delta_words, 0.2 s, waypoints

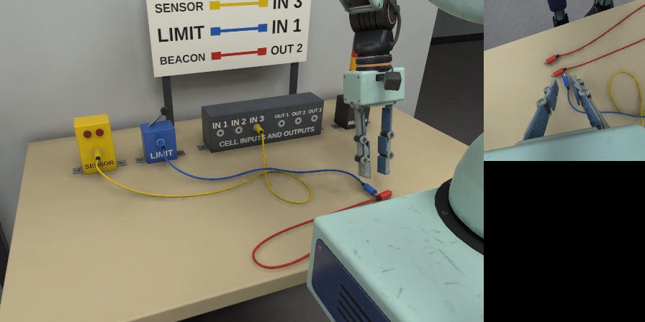R 258 388 691, 9 97 -24, -94 0 -35, 32. Base. Camera 1250, 0 48 88, 100 0 0

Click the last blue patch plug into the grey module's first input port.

R down 1 tipaway 0 B500500500
